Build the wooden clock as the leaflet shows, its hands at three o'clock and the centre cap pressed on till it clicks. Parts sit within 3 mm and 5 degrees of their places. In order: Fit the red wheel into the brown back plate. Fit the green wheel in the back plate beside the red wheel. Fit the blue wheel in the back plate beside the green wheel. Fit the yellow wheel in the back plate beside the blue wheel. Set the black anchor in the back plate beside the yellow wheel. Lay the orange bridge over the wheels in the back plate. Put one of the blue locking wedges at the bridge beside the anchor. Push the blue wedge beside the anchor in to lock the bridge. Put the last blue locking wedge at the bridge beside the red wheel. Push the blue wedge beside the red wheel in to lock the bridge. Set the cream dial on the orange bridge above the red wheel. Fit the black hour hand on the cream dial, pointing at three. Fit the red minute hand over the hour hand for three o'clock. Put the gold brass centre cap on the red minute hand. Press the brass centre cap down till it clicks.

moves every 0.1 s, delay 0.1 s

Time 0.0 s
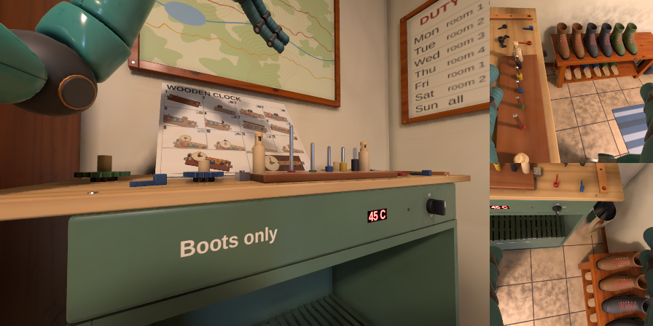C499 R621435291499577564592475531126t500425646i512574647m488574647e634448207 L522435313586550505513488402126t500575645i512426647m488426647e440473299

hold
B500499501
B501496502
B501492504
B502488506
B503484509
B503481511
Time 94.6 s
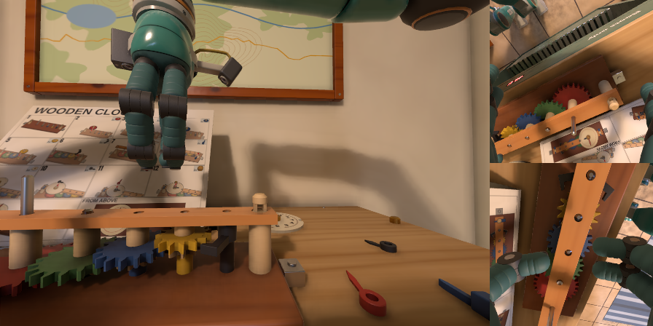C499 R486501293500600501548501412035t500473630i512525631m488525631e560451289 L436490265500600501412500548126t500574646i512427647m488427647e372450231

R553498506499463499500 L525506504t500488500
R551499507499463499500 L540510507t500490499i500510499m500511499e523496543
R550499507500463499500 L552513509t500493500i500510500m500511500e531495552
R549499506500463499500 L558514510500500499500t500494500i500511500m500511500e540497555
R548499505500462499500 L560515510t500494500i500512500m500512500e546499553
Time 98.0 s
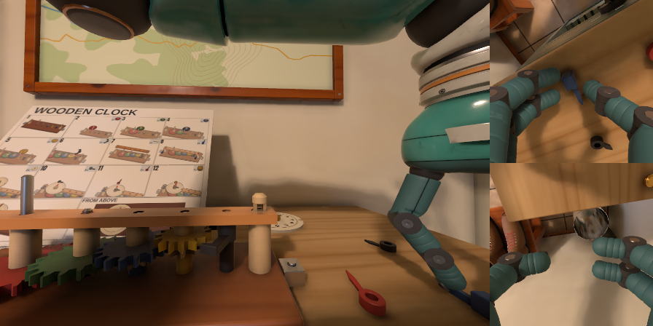C499 R593497306500600500506500600034t500474630i512525631m488525631e633460246 L551526283505600500413505549021t500520646i512482647m488482647e473463279

L500507499
L500505499499500500500
hold
hold
L500501498
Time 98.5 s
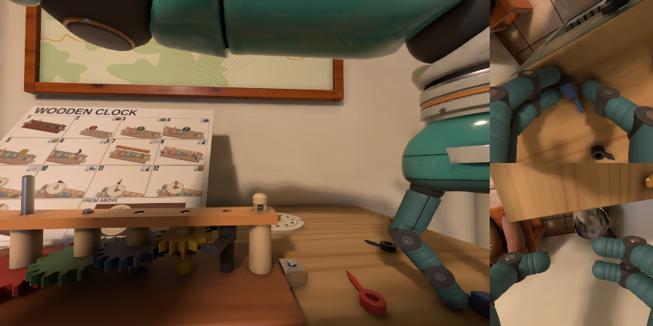C499 R593498306500600500506500600034t500474630i512525631m488525631e633460246 L551527283505600500413504549020t500519645i512482647m488482647e473464279

L500498497t500497501i500504500m500505500
L500497497t500496500i500505500
R500499500 Lt500495500i500505500m500506500
Lt500494500i500505500m500506500
Lt500495500i500505500m500506500
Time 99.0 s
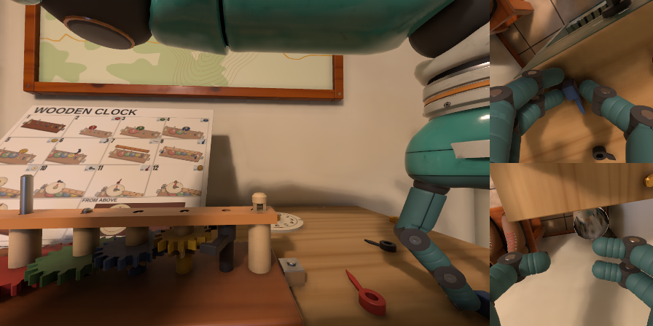C499 R593497306500600500506500600034t500474630i512525631m488525631e633460246 L551526282505600500413505549011t500515646i512486647m488487647e473463279

Lt500495500i500505500m500506500
Lt500500499i500506500m500501500
Li500506500m500500499
Lt500495498i500501499m500505498
Lt500491497i500503498m500509497
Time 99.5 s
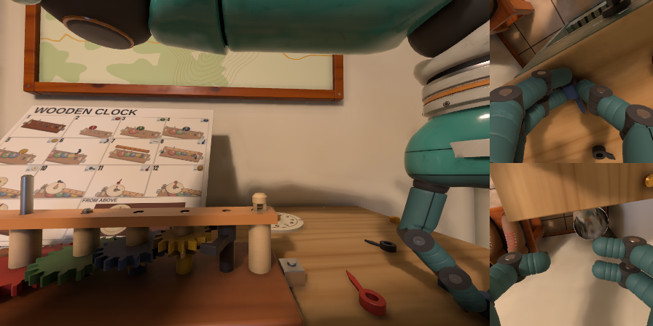C499 R593497306500600500506500600034t500474630i512525631m488525631e633460246 L551526282505600500413505549005t500513645i512494647m488489648e473463279

Lt500488496i500505497m500512496
Lt500489495i500505497m500513495
L499499500t500490496
L493491500i500502499m500514494
L483482499500499499500i500501500
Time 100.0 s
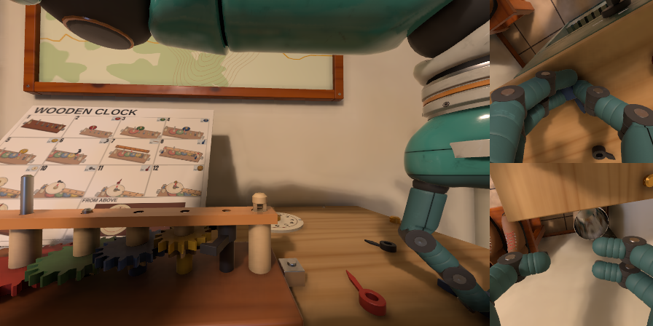C499 R593497306500600500506500600034t500474630i512525631m488525631e633460246 L550526282505600499413505549000t500510645i512497644m488489648e471462280

L466476498500498499500e463482507
L450474498500497499500e449480508
L443473497500497498500e441482506
L441474497500496498500e438486501
L442474497499496499500e440488496
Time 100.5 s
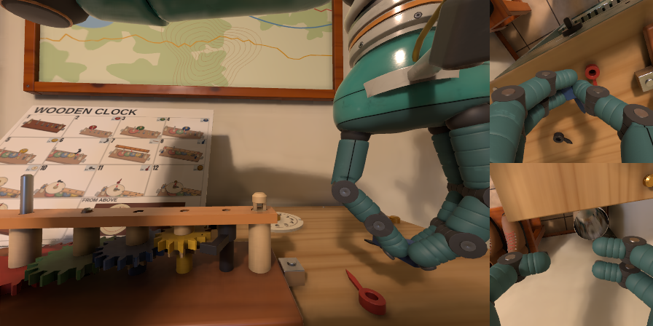C499 R593497306500600500506500600034t500474630i512525631m488525631e633460246 L528512281509600501411508545000t500510645i512497644m488489648e444453283

L446476497499497499500e445489491
L460492498499498499500
L475505499500498500500
L489508500
L497503500499500501500
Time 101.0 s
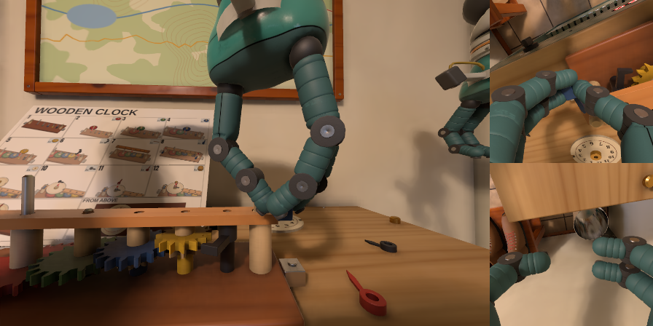C499 R593497306500600500506500600034t500474630i512525631m488525631e633460246 L506507280511599501409510540000t500510645i512497644m488489648e425452280

hold
hold
hold
Lm500515493
L500500501499501500500
L500499503497503500500
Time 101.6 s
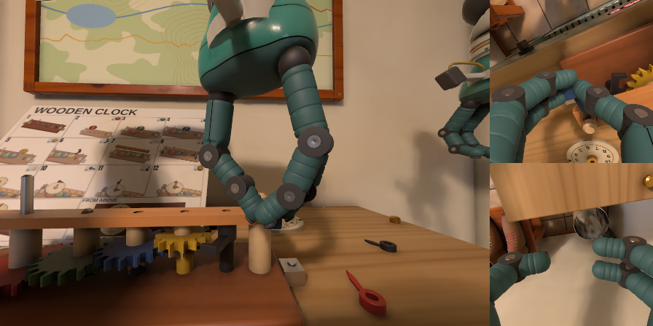C499 R593497306500600500506500600034t500474630i512525631m488525631e633460246 L506507280510599500409509541000t500510645i512497644m488489648e425452280

L499499504496504500500
L499500504497503499500
L499501504
L500502505499500500500
L500502505500500501500
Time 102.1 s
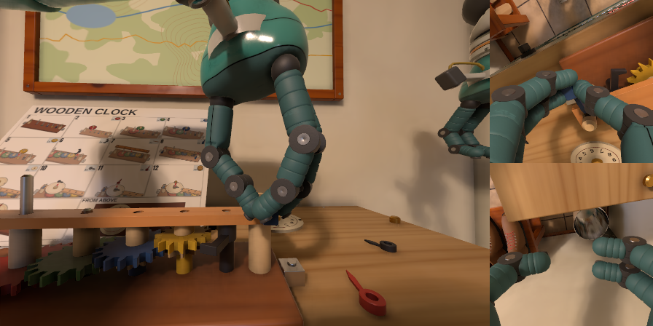C499 R593497306500600500506500600034t500474630i512525631m488525631e633460246 L505507282511599495411512544000t500510645i512497644m488489648e424455281

L500501504503500501500
L500501504505500500500
L499501504505500500500
L499501504504500500500
L500501504503500500500
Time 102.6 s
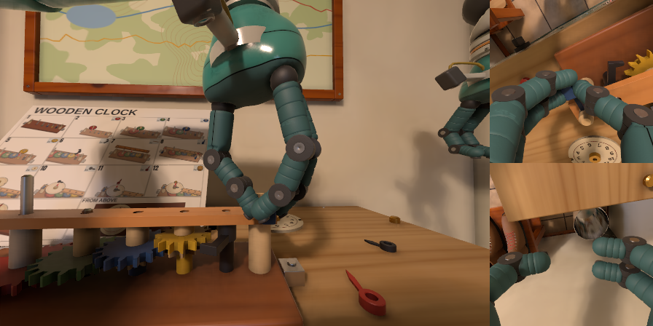C499 R593497306500600500506500600034t500474630i512525631m488525631e633460246 L505508284510599500411509545000t500509645i512497645m488489648e425454280

hold
L500501503
hold
L500500502t500496499i500501500m500508497
L500500501499500500500t500501500i500501500m500501500
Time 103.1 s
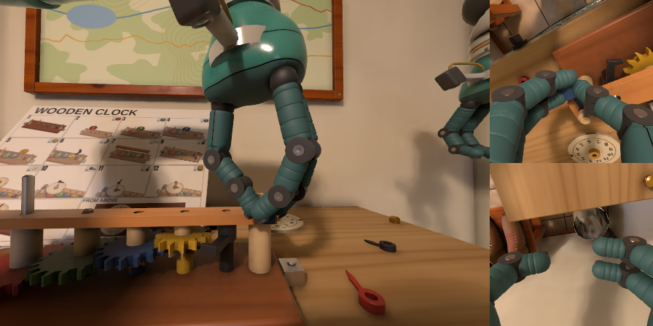C499 R593497306500600500506500600034t500474630i512525631m488525631e633460246 L505508284510599502411508546000t500509645i512497645m488488648e425453280

L500500501498500500500t500501500i500498500m500499500
Lt500503500i500497500m500497500
L500500500t500503500i500495500m500496500
Lt500508500i500489501m500493499
Li500487501m500495499
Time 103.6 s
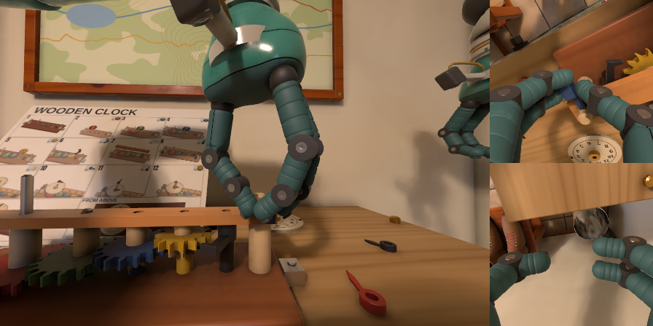C499 R593497306500600500506500600034t500474630i512525631m488525631e633460246 L505508284510599500411509546010t500514645i512491645m488483648e425454280

L500500499i500490501m500498499
L501500493i500495501
L501499483500499500500
L500500480502496500500
L498501487504491501500
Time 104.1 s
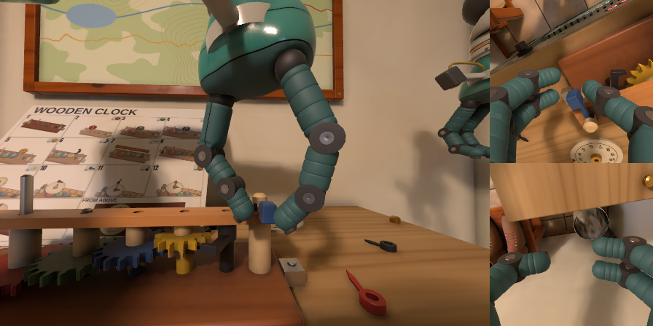C499 R593497306500600500506500600034t500474630i512525631m488525631e633460246 L505507278510599502410508543020t500519645i512482646m488481647e425452280

L497502495506486501500
L497502498507484501500
L496503498507484501500e504486496
L496503497507483501500
L496503498507483501500
